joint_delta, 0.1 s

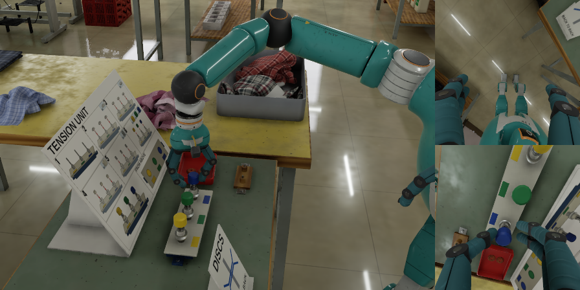R joints 115 94 -99 85 106 -77 36, 520 -480 102, 0 0 -100, 92 -40 0, 32, tips 0 -26 146, 12 23 147, -12 23 147. L joints 133 56 -71 104 -65 99 -9, 435 63 284, 0 0 -100, 0 -100 0, 126, tips 0 75 145, 12 -74 147, -12 -74 147. Torso joints 383. Camera 1033 243 734, -54 -66 -52, -77 63 0

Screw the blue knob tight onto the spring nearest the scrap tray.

R513468478455514504484498t500502500i500500501m500500500 L499499499499499499500500
